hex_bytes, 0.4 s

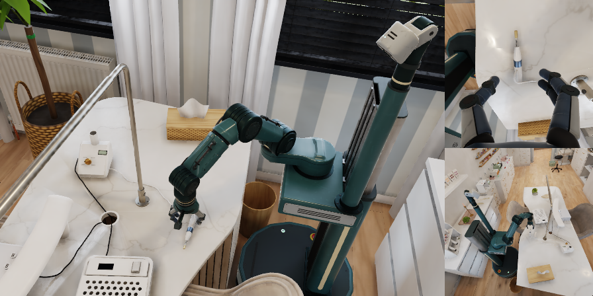R -53 1030 780, 3 99 17, -98 -1 20, 60, tips 0 -38 123, 10 37 124, -10 37 123. Camera 1862, 4 67 74, 100 -6 0

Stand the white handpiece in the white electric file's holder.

7DE7E3A8A81C7F87FB9128008478008007B38008007B0800
